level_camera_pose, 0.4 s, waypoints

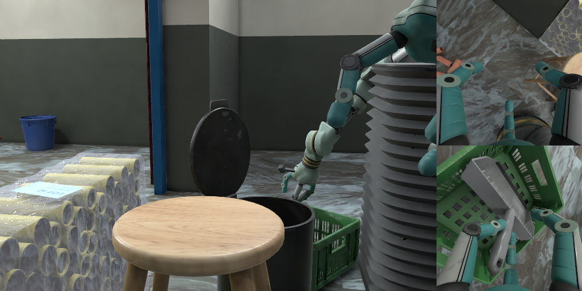R 268 478 1471, -25 90 35, 39 -24 89, 41, tips 0 -15 145, 43 25 147, -15 14 148. L 164 66 387, -45 85 -29, -82 -26 51, 99, tips 0 58 147, 50 -29 147, -50 -29 147. Camera 722, 0 19 98, 100 0 0
R567619618475590535539476589041t500500500i500500500m500500500 L541517347455585471418474551099t500500500i500500500m500500500

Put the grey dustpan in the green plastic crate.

R579643605484595526537481591027t500507498m508490495 L541517347455585472418474551100
